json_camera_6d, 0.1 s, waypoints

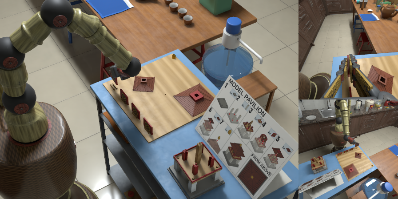R -169 -132 2014, -34 0 94, 88 -36 32, 5. Camera 1507, -1 -68 -73
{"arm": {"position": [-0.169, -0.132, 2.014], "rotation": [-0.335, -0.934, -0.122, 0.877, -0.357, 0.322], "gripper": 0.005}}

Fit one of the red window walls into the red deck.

{"arm": {"position": [-0.153, -0.154, 1.966], "rotation": [-0.265, -0.959, -0.099, 0.926, -0.282, 0.253], "gripper": 0.000}}
